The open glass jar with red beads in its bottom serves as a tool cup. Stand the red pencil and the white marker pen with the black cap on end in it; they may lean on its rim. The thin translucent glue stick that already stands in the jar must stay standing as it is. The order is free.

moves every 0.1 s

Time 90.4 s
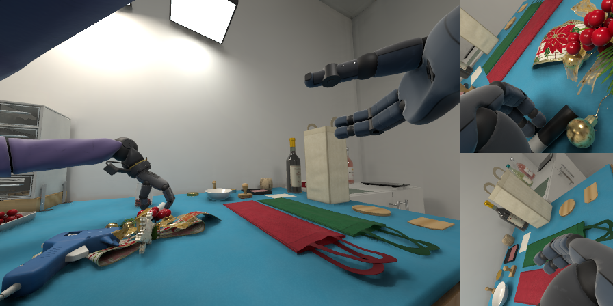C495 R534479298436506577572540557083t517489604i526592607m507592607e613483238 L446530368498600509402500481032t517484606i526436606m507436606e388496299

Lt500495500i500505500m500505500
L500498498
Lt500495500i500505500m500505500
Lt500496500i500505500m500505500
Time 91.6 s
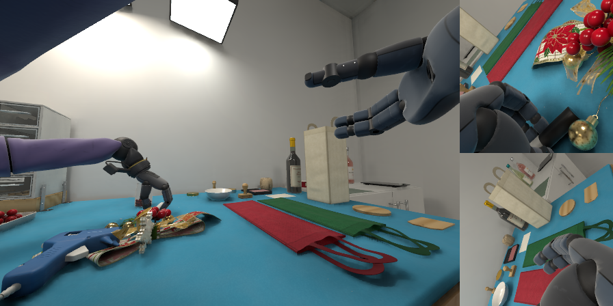C495 R534478295436506576572540557083t517489604i526592607m507592607e613482235 L445529364498600509402500480014t517476605i526446606m507446606e388495294

Lt501486496i500510496m500505498
hold
hold
hold
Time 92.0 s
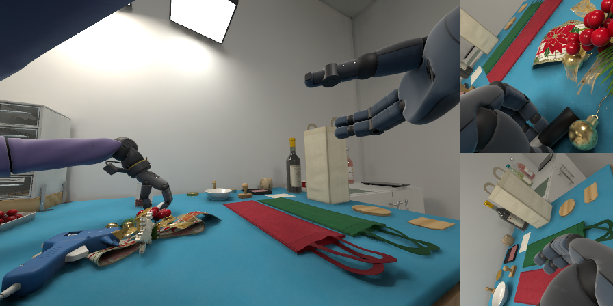C495 R534478294436506576572540557083t517489604i526592607m507592607e613482235 L445529364498600509402500480013t517475605i526446606m507446606e388496294

hold
hold
L503496499500499500500
L507491500500497500500
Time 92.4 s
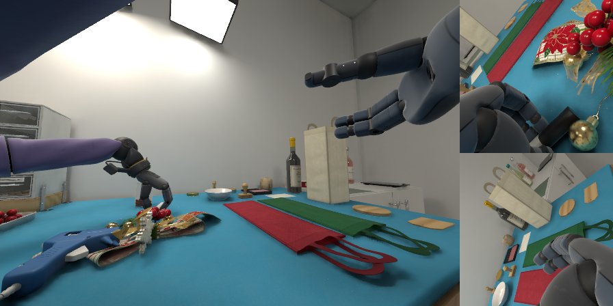C495 R533478295436506576572540557083t517489604i526592607m507592607e613482235 L445529364498600509402500480013t517475605i526446606m507446606e388495295

L509490501500494500500
L509494500500490500500
L508497500501486500500
L508498501501484500500
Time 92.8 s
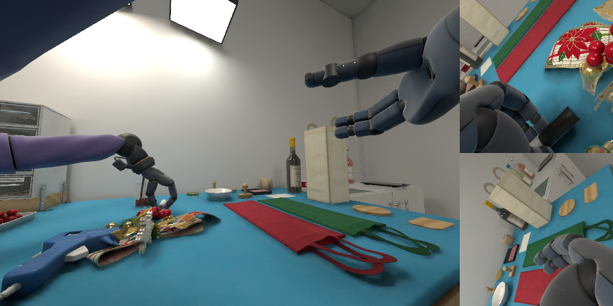C495 R534478295436506576572540557083t517489604i526592607m507592607e613482235 L449527365497600508406500466013t517475605i526446606m507446606e388495295

L510499501501483500500
L511499501500482500500e502497502
L510498500500482500500
L509497500501482500500
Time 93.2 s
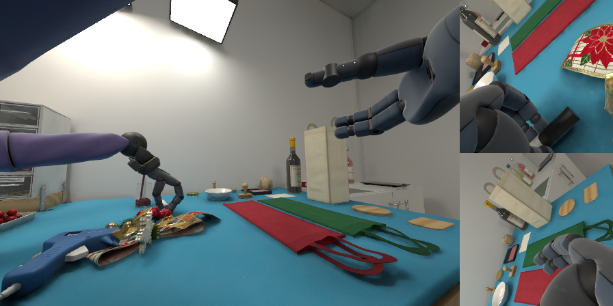C495 R534478295436506576572540557083t517489604i526592607m507592607e613482235 L452527366495600507416500446013t517475605i526446606m507446606e388494295

L509498501501483500500
L509498501501485500500
L508499500500486500500
L507499500500487500500
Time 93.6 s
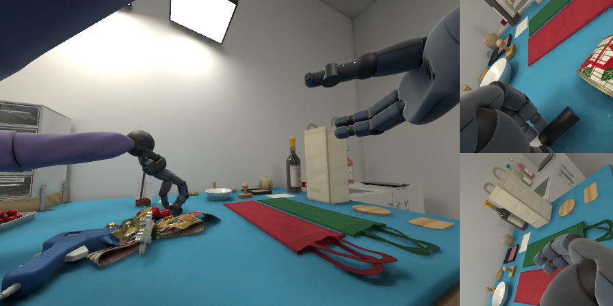C495 R534478295436506576572540557083t517489604i526592607m507592607e613482235 L456527366493600507432500427013t517475605i526446606m507446606e390494296

L506498500500489500500
L505498500500491500500
L504501499500493500500
L503506499501495500500
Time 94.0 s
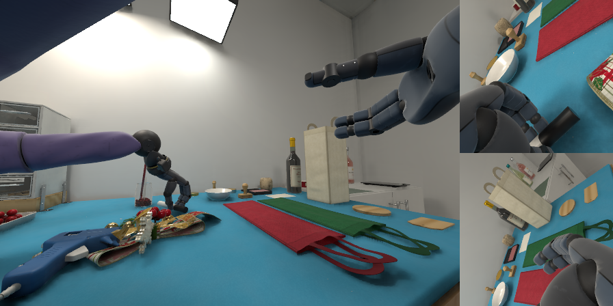C495 R534478294436506577572540557083t517489604i526592607m507592607e613482235 L459527367493600505445500417013t517475605i526446606m507446606e392495297

L501506499
L500502499
L500499499500500500500
hold
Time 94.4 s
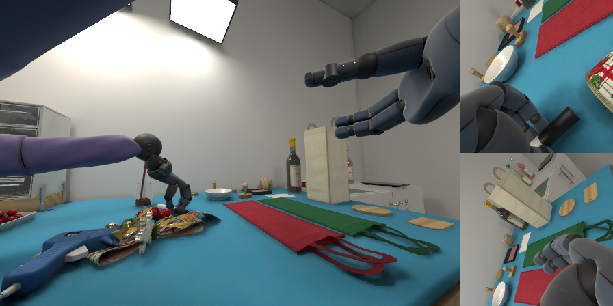C495 R534478294436506576572540557083t517489604i526592607m507592607e613482235 L459529367493600505447500415013t517475605i526446606m507446606e392495297

hold
hold
hold
hold
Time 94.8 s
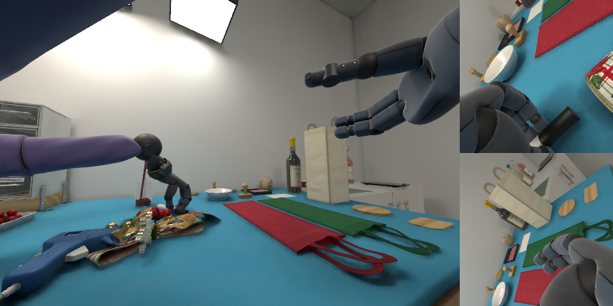C495 R534478294436506576572540557083t517489604i526592607m507592607e613482235 L459529367493600505447500415013t517475605i526446606m507446606e392495297

hold
hold
Lt501493498i500505498m500503499
Lt499500500i500501500m500501500
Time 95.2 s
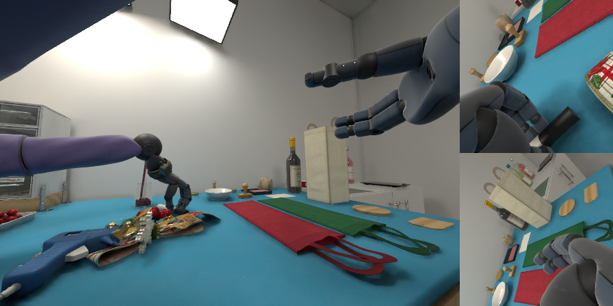C495 R534478294436506576572540557083t517489604i526592607m507592607e613482235 L459529367493600505447500415013t517475605i526446606m507446606e392495297

Lt500502500i500498500m500498500
Lt500504500i500495500m500495500
Lt500507500i500491500m500491500
Lt500507500
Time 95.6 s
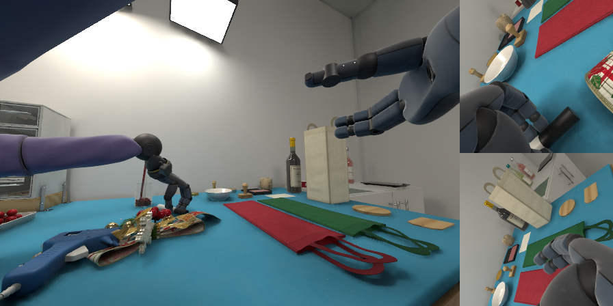C495 R534479298436506577572540557083t517489604i526592607m507592607e613483238 L460530371493600505446500416022t516479605i526442606m507442606e392496302

Lt500504500
hold
hold
hold
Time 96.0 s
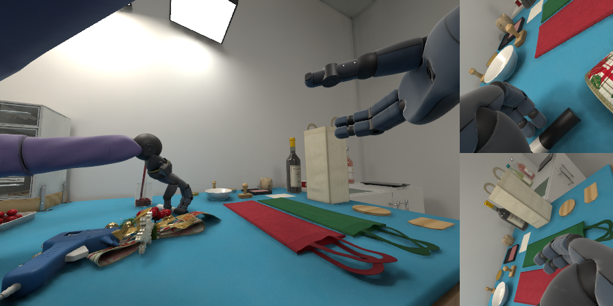C495 R534478294436506576572540557083t517489604i526592607m507592607e613482235 L459529367493600505447500415031t516483605i526437606m507437606e392495297

L498498500
L493496503499500499500
L487495506498500498500
L484496509498500497500
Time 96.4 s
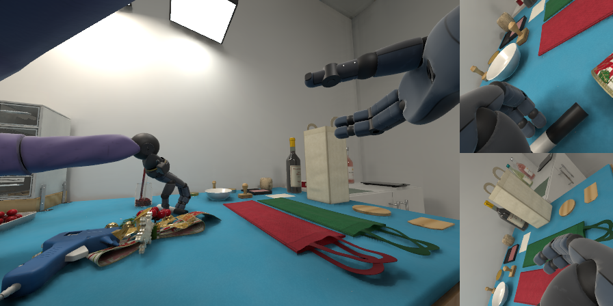C495 R534479298436506577572540557083t517489604i526592607m507592607e613483238 L458530372494600504446500416031t516483605i526437606m507437606e391496301

L483498510498501497500
L484499509498501497500
L486500507499500497500
L490502505499500498500
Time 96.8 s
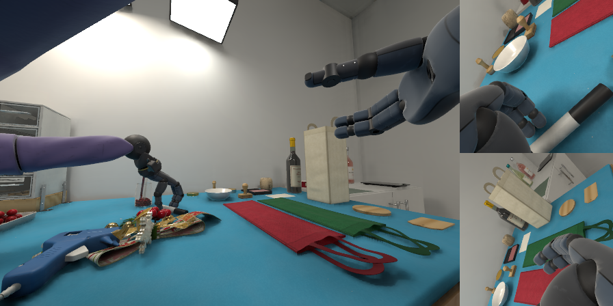C495 R534478294436506576572540557083t517489604i526592607m507592607e613482235 L449529373499600501446500416031t516483605i526437606m507437606e389495296

L494502502
L498500500
L499498499
hold
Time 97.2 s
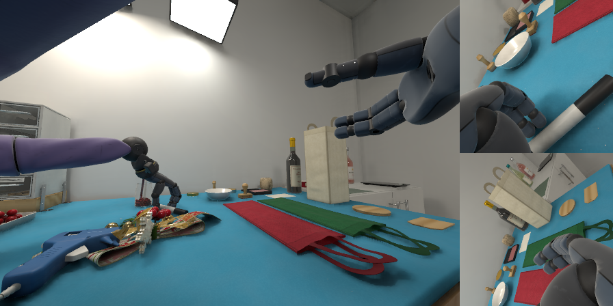C495 R534478294436506576572540557083t517489604i526592607m507592607e613482235 L448530374500600500446500416031t516483605i526437606m507437606e389495295

hold
hold
hold
hold
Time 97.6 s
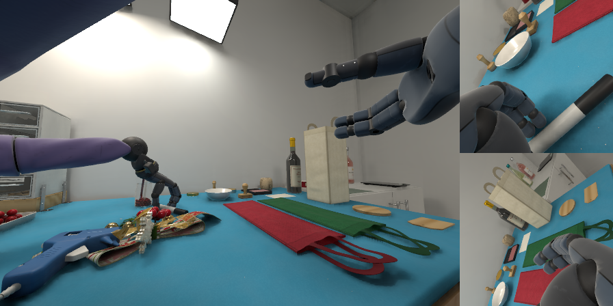C495 R534478295436506576572540557083t517489604i526592607m507592607e613482235 L447530374499600500446500416031t516483605i526437606m507437606e389495295

hold
hold
hold
hold
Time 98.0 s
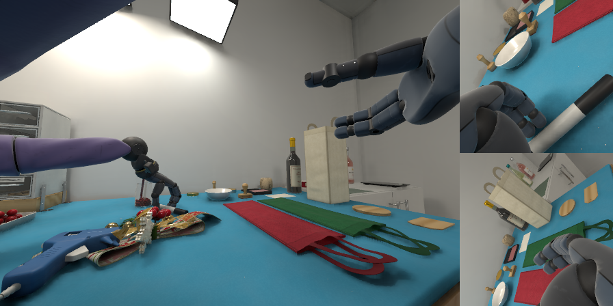C495 R534478294436506576572540557083t517489604i526592607m507592607e613482235 L447530374499600500446500416031t516483605i526437606m507437606e389495295

hold
hold
hold
hold
